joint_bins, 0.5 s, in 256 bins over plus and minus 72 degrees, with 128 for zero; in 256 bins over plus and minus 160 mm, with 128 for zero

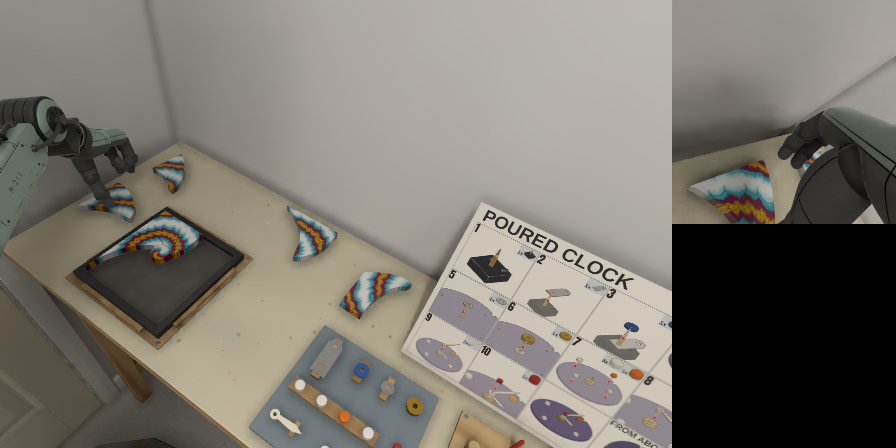R joints -25 2 94 -10 -59 1, 562 199 57, 7 -14 -99, 92 39 2, 86, tips 19 3 149, 31 108 150, 8 108 150, -13 49 80. Torso joints 836. Base. Camera 101 -402 666, 67 16 -73, 35 -93 12

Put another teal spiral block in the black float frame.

122 129 117 122 136 138 190 128 128 128 128 128 128 128 128 128 128 128 128 128 128 128 128
